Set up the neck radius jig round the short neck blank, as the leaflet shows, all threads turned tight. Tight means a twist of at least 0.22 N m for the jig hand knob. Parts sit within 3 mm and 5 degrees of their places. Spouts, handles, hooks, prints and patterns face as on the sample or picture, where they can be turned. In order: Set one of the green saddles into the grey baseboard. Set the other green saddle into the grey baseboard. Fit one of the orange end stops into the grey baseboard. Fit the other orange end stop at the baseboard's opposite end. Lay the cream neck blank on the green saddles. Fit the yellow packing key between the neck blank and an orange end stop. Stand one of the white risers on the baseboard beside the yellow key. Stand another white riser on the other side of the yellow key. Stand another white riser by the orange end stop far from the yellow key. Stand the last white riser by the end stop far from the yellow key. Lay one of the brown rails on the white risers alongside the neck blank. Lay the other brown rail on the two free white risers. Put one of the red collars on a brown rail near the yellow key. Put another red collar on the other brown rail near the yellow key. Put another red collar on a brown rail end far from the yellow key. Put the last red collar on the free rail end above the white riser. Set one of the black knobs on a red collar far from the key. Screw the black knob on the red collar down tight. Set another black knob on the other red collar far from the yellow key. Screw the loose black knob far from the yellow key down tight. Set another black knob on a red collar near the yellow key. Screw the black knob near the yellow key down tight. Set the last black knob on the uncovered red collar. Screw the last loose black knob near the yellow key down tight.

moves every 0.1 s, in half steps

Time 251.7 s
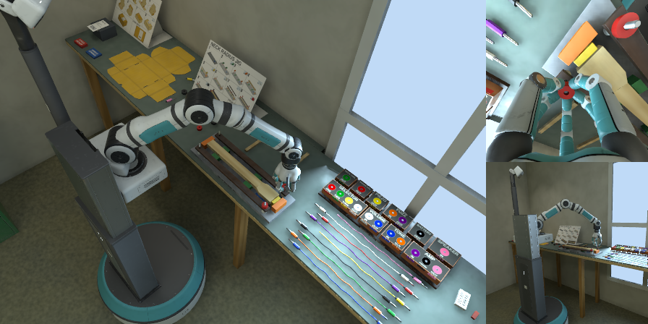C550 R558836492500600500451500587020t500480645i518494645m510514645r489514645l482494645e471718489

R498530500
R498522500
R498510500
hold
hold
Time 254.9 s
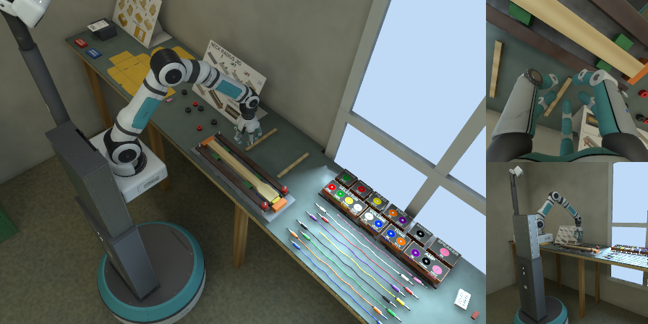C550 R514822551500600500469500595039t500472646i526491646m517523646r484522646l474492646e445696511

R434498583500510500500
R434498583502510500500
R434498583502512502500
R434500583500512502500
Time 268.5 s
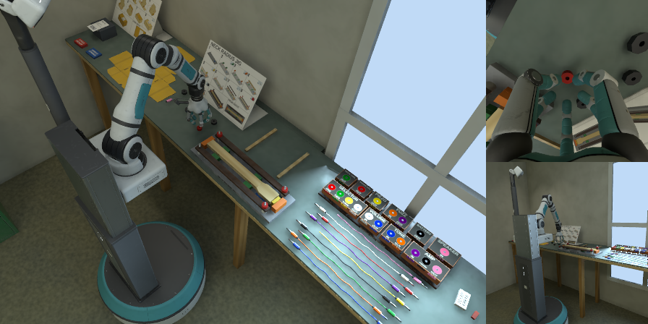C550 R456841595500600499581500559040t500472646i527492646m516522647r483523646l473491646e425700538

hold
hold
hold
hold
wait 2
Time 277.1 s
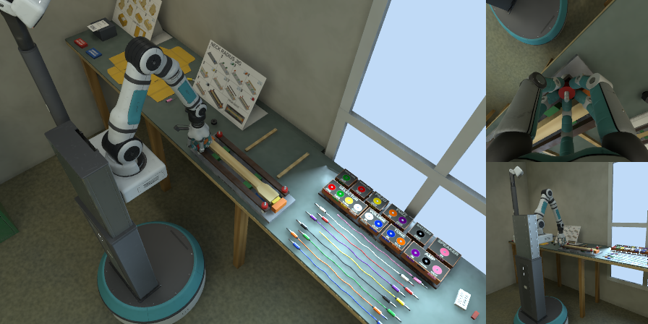C550 R460840551500600500581500559024t500479646i519494645m512517646r489516645l481493645e426688516

Ri501500500r500501500l499500500
Rt500497500i503499500m502502500r498503500l497499500
Rt500494499i506498500m504505499r496506500l493498500
Rt500494500i508497501m504505500r495507501l493498501
Ri509497501r494507501l495499501
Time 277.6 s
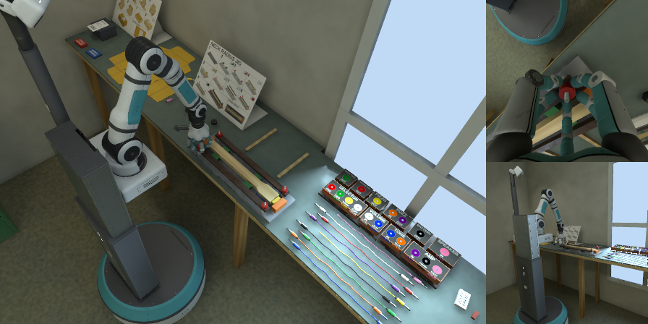C550 R460840551500600500581500559032t500475646i522493645m514520646r487519645l477492645e426688516

R499494496i504499501r495506501
R499478496i500500501r496505502l499500502
R500456500r500500501l499500501
R496432511500496500500r502498500
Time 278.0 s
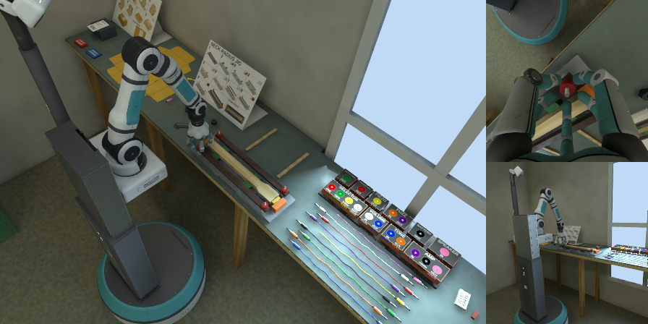C550 R460837551500600500581500559042t500472646i528491647m516522646r481525647l473491646e423686513

R491422526500490500500
R482440558500480500500
R473466586500472502500
R470484601500466502500
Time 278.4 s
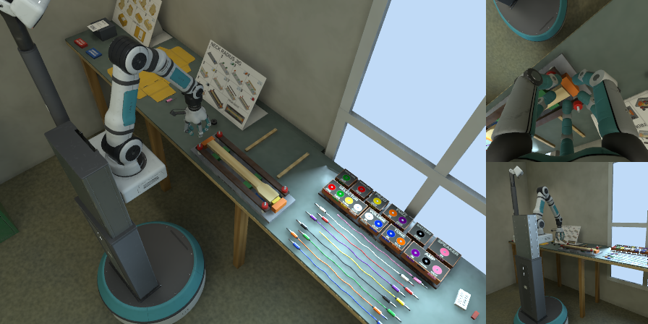C550 R456822564500600500572500570040t500472646i527491647m516522646r483523646l473491647e416683511

R470494603500462500500
R470498601500460500500
R469498599502460502500
R470498601502460502500
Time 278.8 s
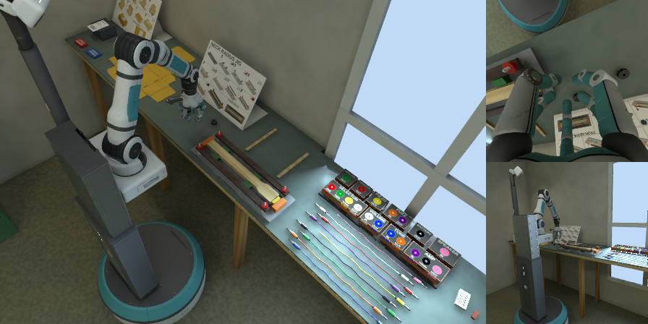C550 R450822587500600499548501588040t500472646i527491647m516522646r483523646l473491647e416687523

R470498601502462500500
R467500599502466500500
R469506599502472502500
R472524594502482502500
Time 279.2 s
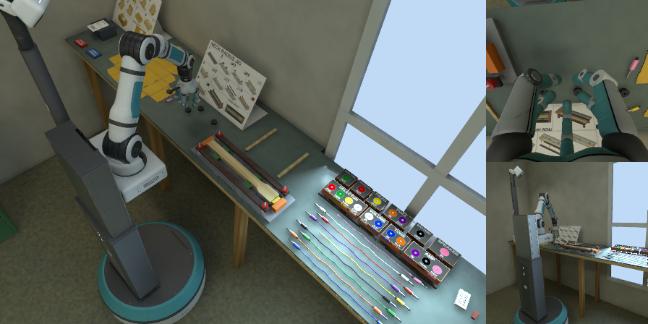C550 R444822608500600499525500597040t500472646i527491647m516522646r483523646l473491647e416695536

R475544584502490500500
R481566560
R488580537
R495570515
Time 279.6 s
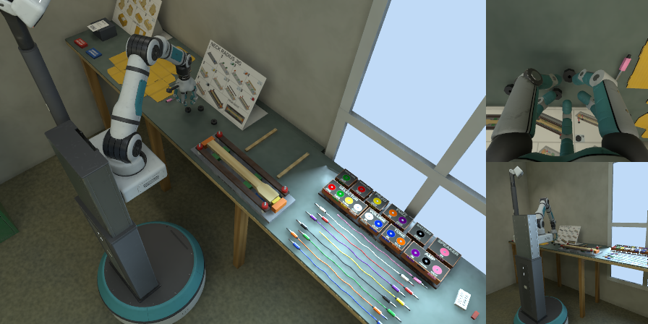C550 R439836625500600499519501598040t500472646i527491647m516522646r483523646l473491647e416708551

R498548500
R499522496
hold
hold
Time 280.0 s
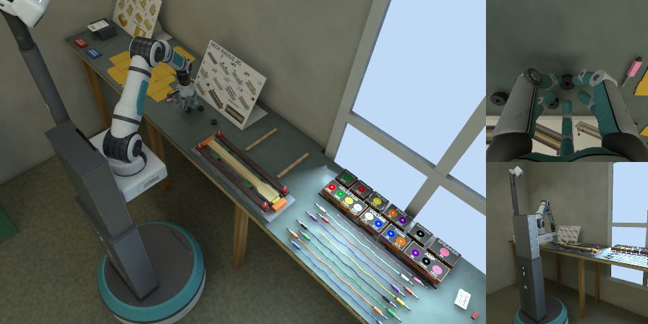C550 R438843626500600500519500598040t500472646i527491647m516522646r483523646l473491647e417711554

hold
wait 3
R502514500t500498500i502499500m501502500r499501500l498499500
R502532500
R502538500
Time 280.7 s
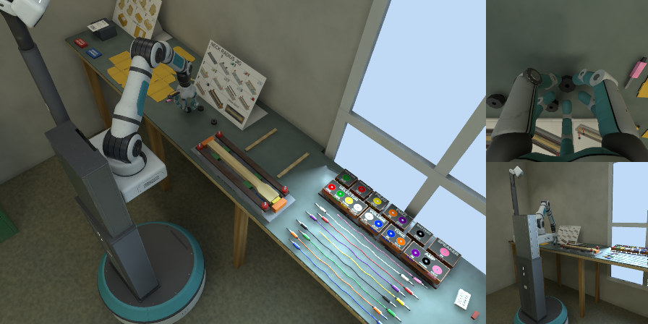C550 R439847626500600500519500598042t500471646i528491647m517523646r483524646l472491647e418714555

R502530498i501500500
R499516496500500500500
hold
hold
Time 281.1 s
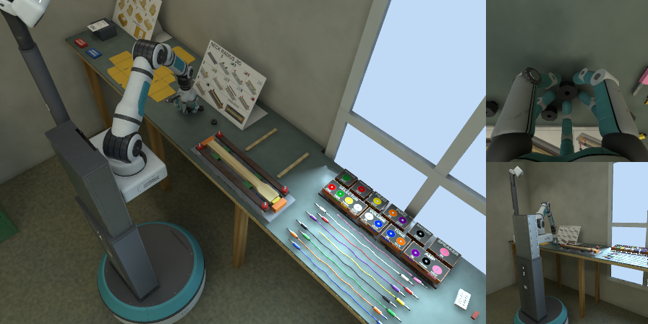C550 R439851626500600500519500598043t500470646i528491647m517524646r483524646l471491647e418716557

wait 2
Rt500502500i496501500m499498500r502498500l503501500
Rt500504500i495502500m498496500r503496500l505502500
Ri495502500
Rt500504500i494502499m498497500r503496500l505502499
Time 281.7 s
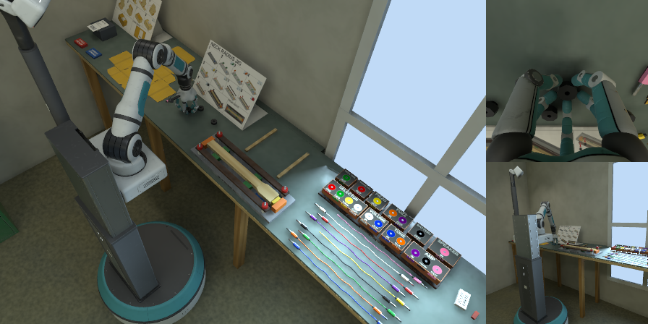C550 R439851626500600500519500598036t500474646i524492647m516521646r485521646l475492647e418716557

Rt500504500i496501500m497497500r503496500l505501500
Rt500504500m497497500r502497500
Rt500501500i497501499m498498499r502497499l503501499
Rt500505497i489504494m495492495r506491494l510503494
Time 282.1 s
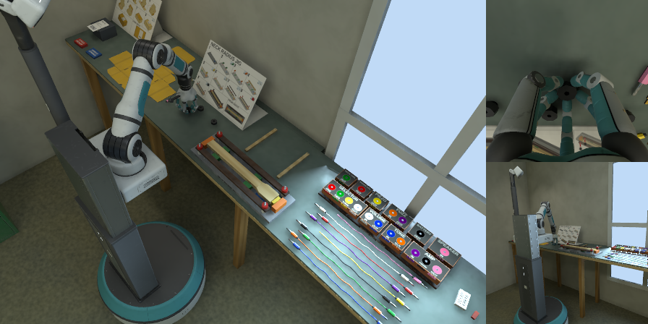C550 R439851626500600500519500598030t500477646i522493647m513519646r486519647l478493647e418716557

Rt500511493i480506488m490486490r511484489l517506489
Rt500513493i479507487m490485490r512483488l519506489
Rt500513493i478507487m489485490r513483488l519506489
Ri479508487m489485490l519506489
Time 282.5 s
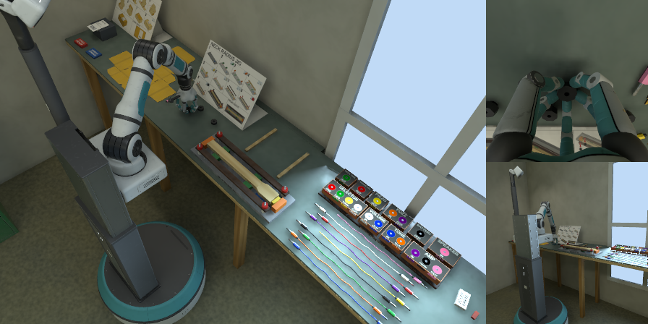C550 R439851626500600500519500598026t500478645i520493646m512517644r487517645l480494645e418716557

R502488498r513483488
R502468498
R501440496500498500500l520506489
R501414492500494500500
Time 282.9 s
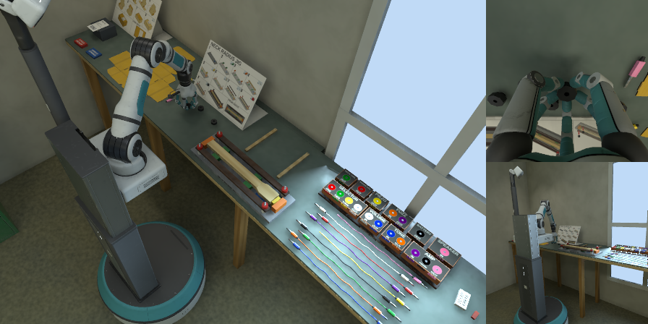C550 R439842626500600500518500598026t500478645i520493646m512517644r487517645l480494645e417712554

R504404477500490500500
R513406457500484500500
R520424433500480500500
R527448412500476500500
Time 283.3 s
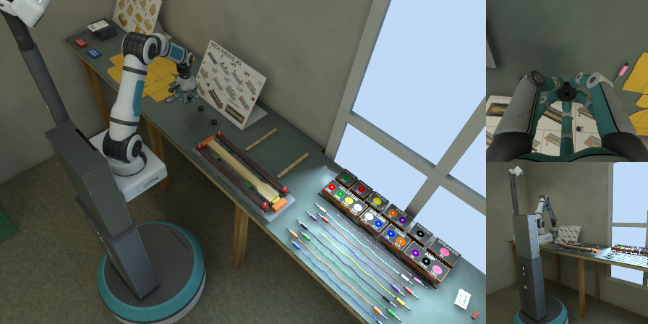C550 R442824615500600501505499600026t500478645i520493646m512517644r487517645l480494645e416699541

R528470399498474500500
R530486395498474500500
R532496395500474500500
R531500393498474500500
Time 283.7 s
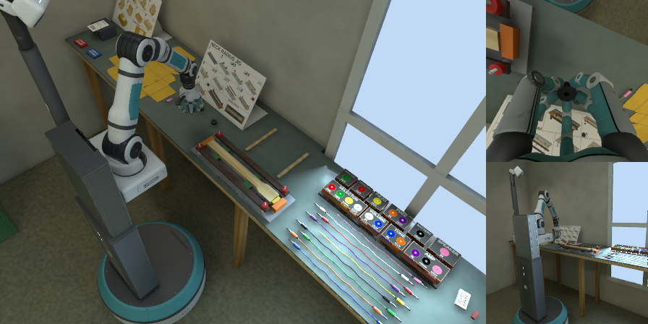C550 R449822592500600501484499599026t500478645i520493646m512517644r487517645l480494645e416689527

R531500393498474500500i479509487l520505488
R531498393500474500500
R529498393500476498500
R529498393498480498500
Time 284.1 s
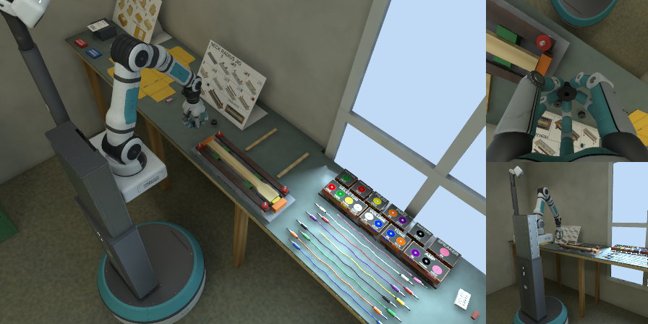C550 R455822568500600501466499594026t500478645i520493646m512517644r487517645l480493645e416684514

R529502401498484500500
R527506412498490500500
R519512436
R510516464500498498500
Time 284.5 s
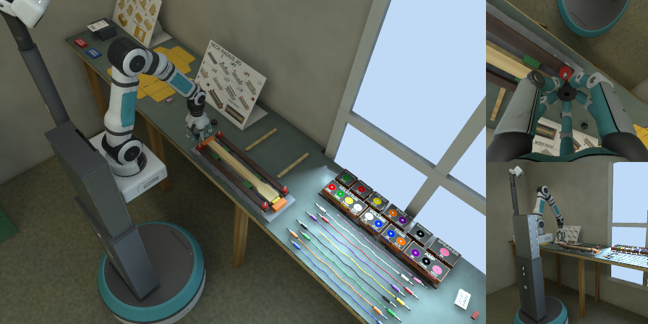C550 R460824552500600500460500592026t500478645i520493646m512517644r487517645l480493645e416682506

R503518485
R501520496
R500514498m490486491r514484488
R500504500
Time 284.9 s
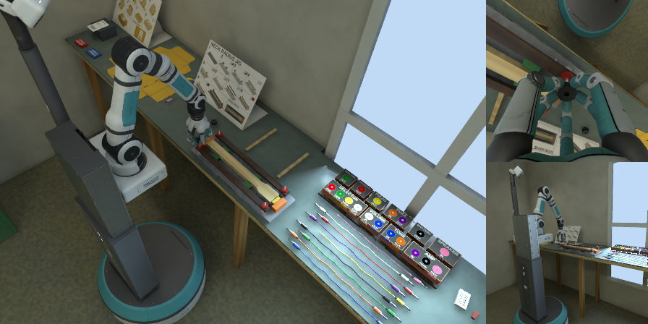C550 R460828551500600500459500591026t500478645i521493646m512517644r487518645l480493645e418683508

R500500498
hold
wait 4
R500502498
R500508498
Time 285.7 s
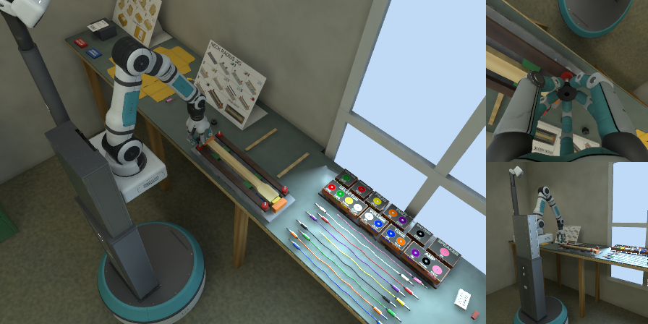C550 R460828551500600500459500591026t500479645i521493646m512517645r487518645l480493645e418683508

R500510498
R500510498
R500510498
R500512498
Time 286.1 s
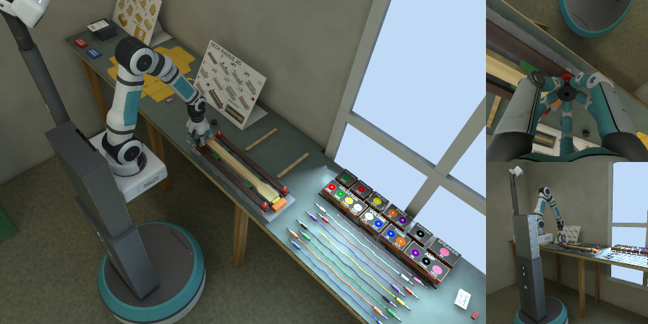C550 R460831551500600500459500591026t500479645i521493646m512517645r487518645l480493645e420684510

R500514498
R500514498
R502508498
R499502496
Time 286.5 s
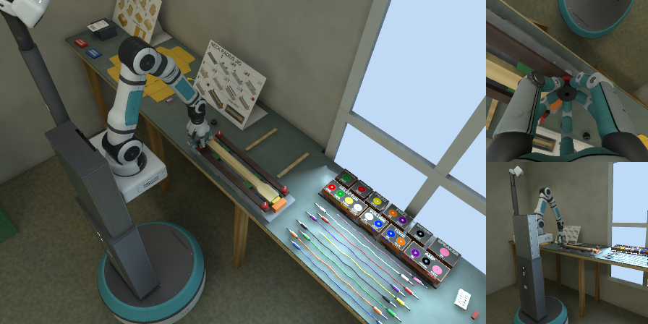C550 R460834551500600500459500591026t500479645i521493646m512517645r487518645l480493645e422685512

hold
hold
R500500498500544500500
R500500498500588500500
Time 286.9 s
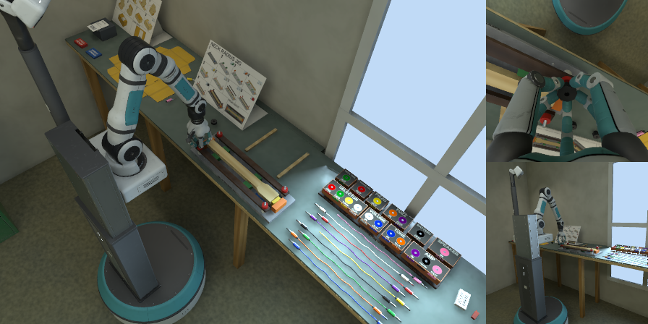C550 R460834551500600500482500598026t500479645i521493646m512517645r487518645l480494645e422685512

R499500496500600500500i479510486r514483487l520504489
R499500496500600500500
R500500498500602500500
R500500498500602500500
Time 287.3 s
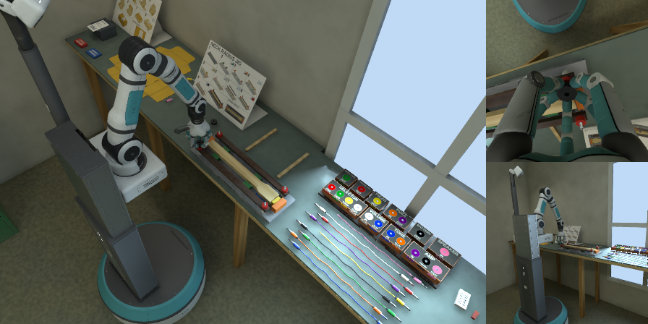C550 R460834551500600500556500583026t500479645i520493646m512517645r487518645l480493645e422685512

R499500496500602500500
R499500496502602500500
R500500498502602500500
R500500498500602500500
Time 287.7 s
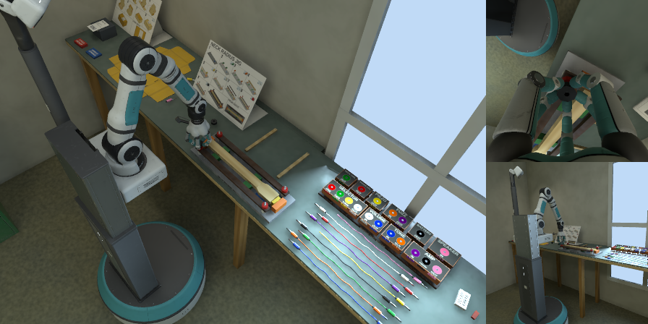C550 R460834551500600500598500519026t500479645i521493646m512517645r487518645l480494645e422685512

R500500498500602500500
R500500498500602500500
R500500498500602500500
R500500498500602500500
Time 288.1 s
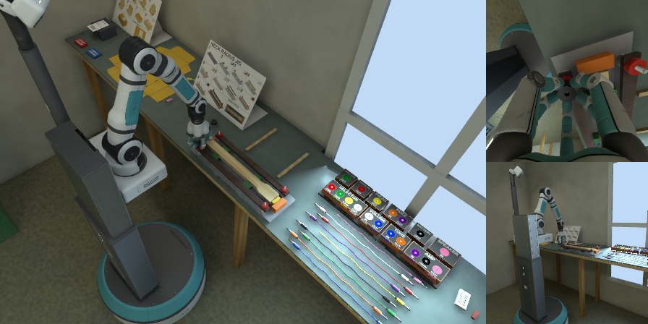C550 R460834551500600499588500453026t500479645i520493646m512517645r487518645l480494645e422685512

R500498498502602500500
R500498498502602500500
R500500498500602500500
R500498498500602500500
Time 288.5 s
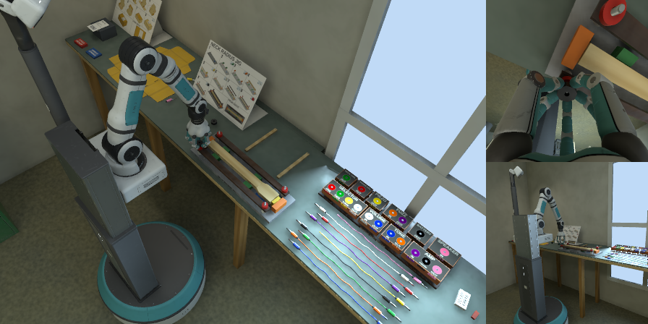C550 R460834551500600500520500402026t500479645i521493646m512517645r487518645l480494645e422685512

R500498498500602500500
R500498498500602500500
R500498498500594500500
R500498498500558500500
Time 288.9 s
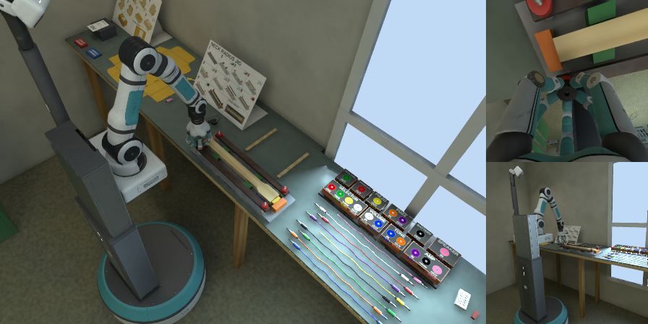C550 R460834551500600500451500413026t500479645i521493646m512517645r487518645l480494645e422685512

R500498498500520500500
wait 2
Rt500509495i484508490m492489493r511487491l515503492
Rt500503498i494503497m497496498r504495497l505501497
Rt500499500i500499500m500501500r500501500l499500500
R500498498500492500500
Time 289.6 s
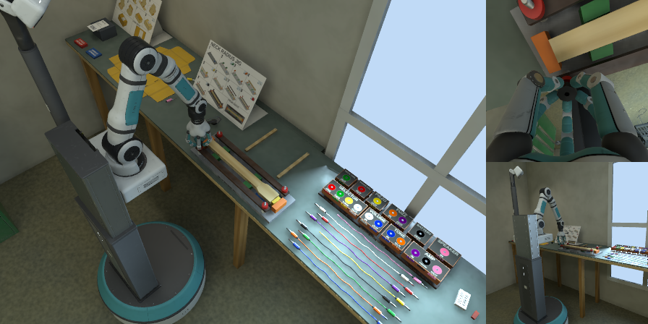C550 R460834551500600500448500415028t500478645i521493646m512518645r487518646l479493645e422685512

R500500498500456500500t500499500i501500500m500501500r500501500
R500500498502418500500m501500500l499500500
R499500496502402500500t500497500i503499500m502502500r499502500l497499500
R499498496500400500500t500497500m503502500r498502500
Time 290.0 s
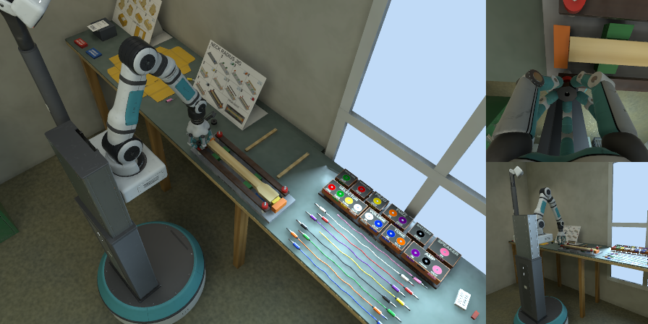C550 R460834551500600500488500401032t500476645i523493646m513520645r486520646l478493645e422685512

R500498498500398500500t500497500
R500498498500398500500i503499500r498502500l497499500
R500500498500400500500t500498501i503499500m502502501r498502500l497499501
R500498498500400500500t500498501m502502501l497499501
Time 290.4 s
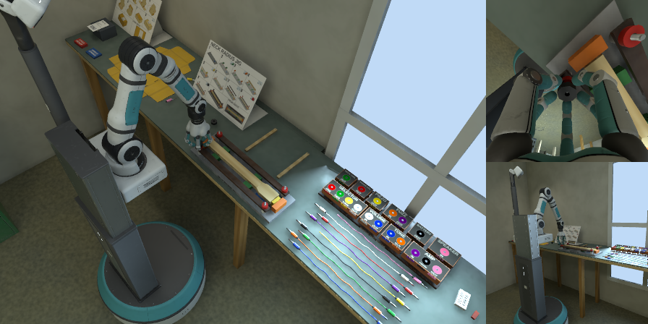C550 R460834551500600500568500427038t500473645i526491646m516522645r484522646l474492646e422685512

R502498498500400500500t500498501m502502501r499502500
R501498496500398500500t500498501
R499500496500398500500i501500500
R500498498500400500500l499500500
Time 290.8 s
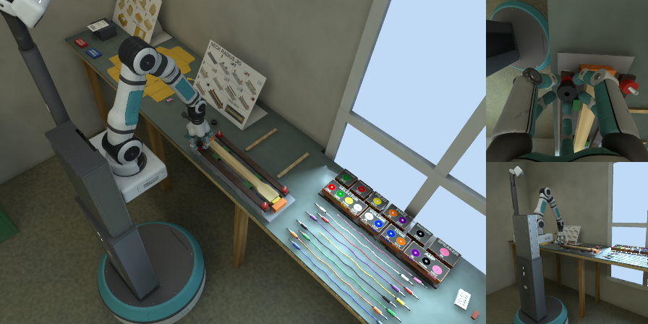C550 R460834551500600500600500496042t500471646i528491646m517523646r483524646l473491646e422685512

R500498498500400500500m500501500
R500498498500400500500
R500500498500400500500
R500498498500398500500
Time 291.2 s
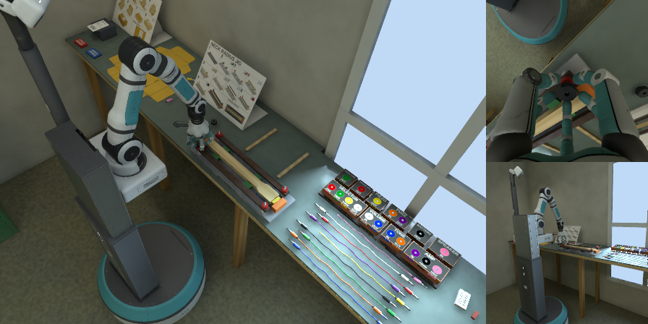C550 R460834551500600500575500567043t500470647i528491646m517524646r483524646l472491646e422685512

R500498498500398500500
R499498496500400500500
R499500496500400500500
R500498498500400500500
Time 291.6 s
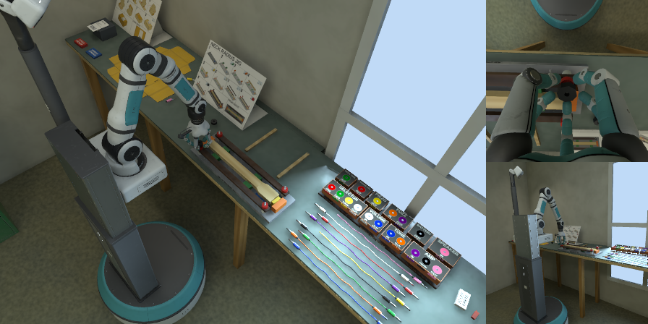C550 R460834551500600500516500599043t500470647i528491646m517524646r483524646l472491646e422685512

R500498498500400500500
R500498498500398500500
R500500498500398500500
R502500498500406500500
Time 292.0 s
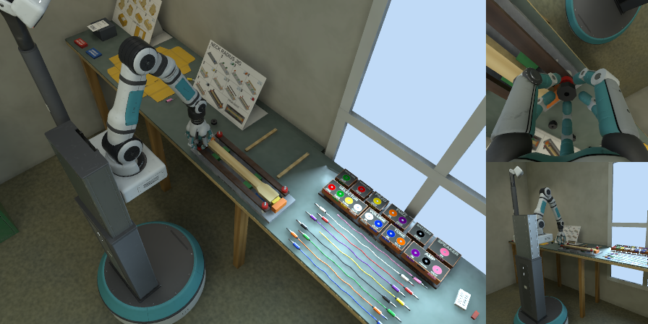C550 R460834551500600500434500575043t500470647i528491646m517524646r483524646l472491646e422685512

R501498496500442500500
R499498496
hold
hold
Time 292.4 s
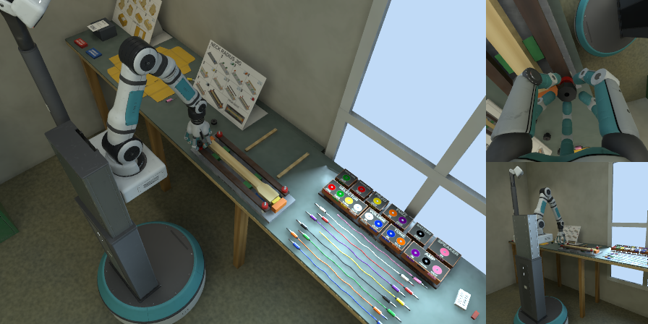C550 R460834551500600500417500556043t500470647i528491646m517524646r483524646l472491646e422685512

R500498498t500502500i499500500m500499500l501500500
Rt500505500i496501500m498496500r502497500l504501500
R500498498500502500500
Rt500505500m497497500l504501500
Rt500504500i496501500m497497500r502497500l505501500
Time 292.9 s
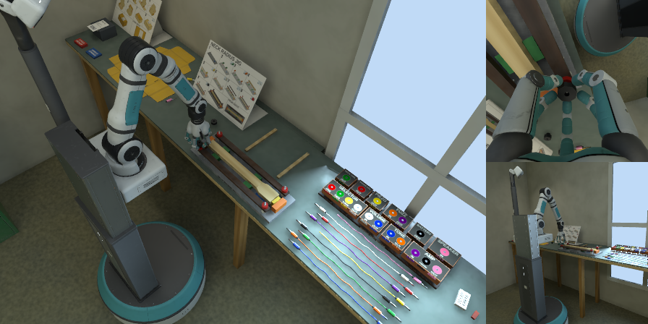C550 R460834551500600500418500557036t500475647i525492646m516521646r484522646l475492646e422685512

R500498498500508500500i496501500m497497500r502497500l504501500
R500498498500544500500t500502500i496501500m498497500
R499500496500582500500i500501500m500499500r500499500
R499500496500598500500t500508496i492503496m494493495r504494496l510503495
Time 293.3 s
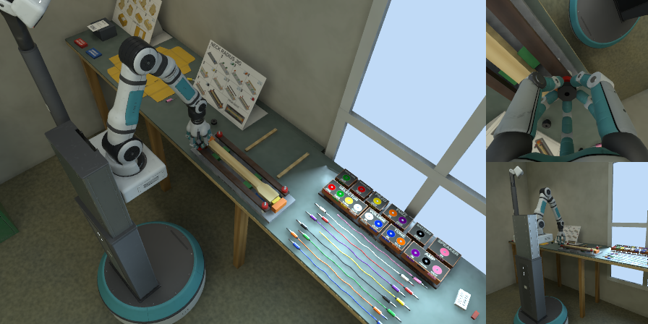C550 R460834551500600500441500581030t500477647i522492647m514519647r486519646l477493647e422685512

R500498498500600500500t500513493i485506491m489487491r509488492l517505490
R500498498500602500500t500513493i484505491m488486491r509487492l518505490
R500498498500602500500i486504492m489487491
R500496498500600500500t500513493i485504491m487486490r509487492l518505490
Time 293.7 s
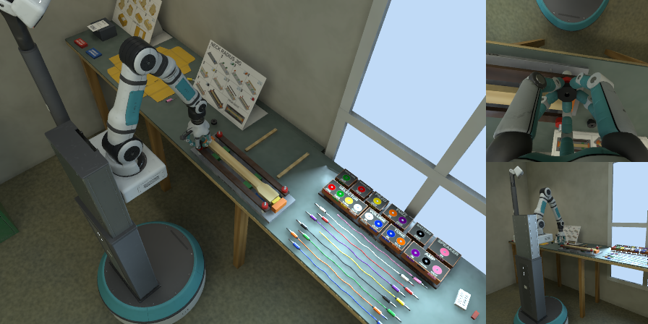C550 R460834551500600500514500599027t500479646i520494645m514517646r487518645l479493646e422685512

R500496498500600500500i484505491
R500496498500602498500m487485489r510487491l519506489
R500496498500602498500
R502496498502602500500t500514493i484504491
